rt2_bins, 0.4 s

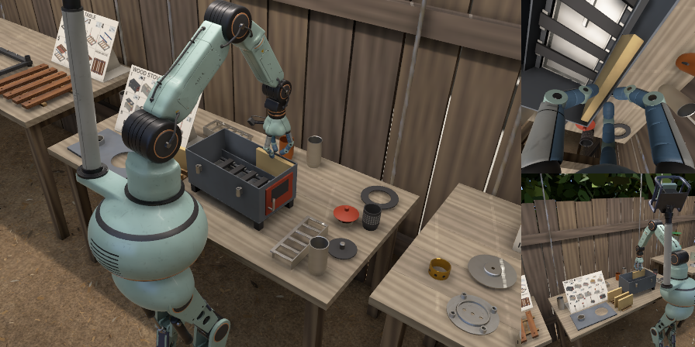R 500 -43 861, 3 0 -100, 100 -8 3, 23, tips 0 -24 146, 14 9 143, -14 9 143. Base. Camera -800 -964 1902, 65 49 -58, 61 -79 0

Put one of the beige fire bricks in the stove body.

0 128 128 151 128 128 128 195 128 127 128 131 129 129 126 129 129 128 128 128
